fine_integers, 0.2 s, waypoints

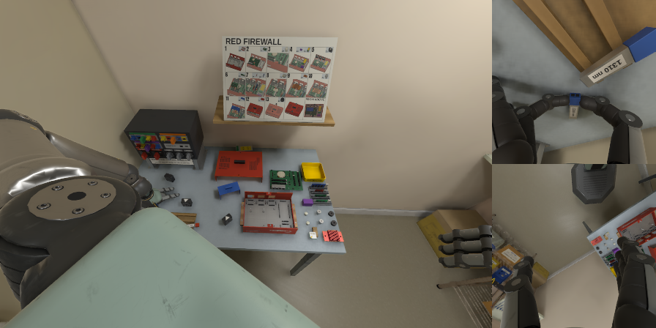R 383 -272 1329, 0 0 -100, 0 100 0, 126, tips 0 -75 145, 23 74 147, 0 74 147, -23 74 147. L 215 636 861, 7 23 -97, -97 25 -1, 12, tips 0 17 128, 23 -104 128, 0 -13 130, -23 -100 131. Base. Camera 116 43 1657, 54 36 -76, 56 -83 0
38349,-27155,132881,-4,-31371,-7,12610,0,-7532,14509,2303,7365,14673,0,7365,14673,-2303,7365,14673,21505,63584,86064,-18055,23170,2072,1237,0,1693,12818,2303,-10404,12775,0,-1314,13022,-2303,-10015,13141,0,0,0

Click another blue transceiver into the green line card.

38348,-27098,132914,-2,-31404,11,12610,0,-7528,14510,2303,7360,14675,0,7360,14675,-2303,7360,14675,21471,63584,85858,-18191,23103,2113,0,0,1490,12714,2303,-9862,13266,0,-864,12819,-2303,-9599,13504,4,3,3
